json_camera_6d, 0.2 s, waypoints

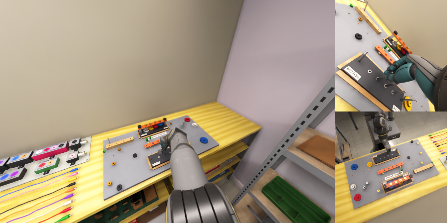R -17 214 641, 0 83 55, -44 -49 75, 0, tips 12 35 105, 20 44 106, 6 43 105. Base. Camera 625, 0 -83 -55
{"arm": {"position": [-0.017, 0.214, 0.641], "rotation": [-0.898, 0.246, -0.365, -0.440, -0.492, 0.751], "gripper": 0.000, "thumb": [0.012, 0.035, 0.105], "index": [0.020, 0.044, 0.106], "middle": [0.006, 0.043, 0.105]}, "base": [0.000, 0.000, 0.000]}

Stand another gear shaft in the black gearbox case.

{"arm": {"position": [-0.018, 0.213, 0.641], "rotation": [-0.898, 0.245, -0.365, -0.440, -0.492, 0.751], "gripper": 0.000, "thumb": [0.013, 0.038, 0.104], "index": [0.020, 0.042, 0.105], "middle": [0.006, 0.043, 0.106]}, "base": [0.000, 0.000, -0.001]}
